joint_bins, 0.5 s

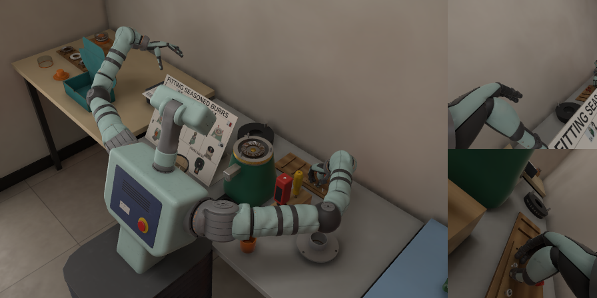R joints 88 64 -68 72 139 -71 -36, 649 -222 32, 1 0 -100, 27 96 0, 17, tips 12 25 105, 20 54 106, 5 54 105. L joints 42 91 15 66 159 -98 15, 538 484 313, 14 -60 -79, -89 27 -36, 81, tips 13 10 103, 18 -89 104, 3 -89 105. Torso joints 106. Base. Camera -411 -784 1193, 53 53 -66, 71 -70 1

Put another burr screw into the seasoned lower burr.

127 127 128 127 127 129 127 19 128 134 128 128 123 128 128 124 128 129 128 128 128 128 128 128 255 128 128 128 128 128 128 128 128 128 128 128 128 128
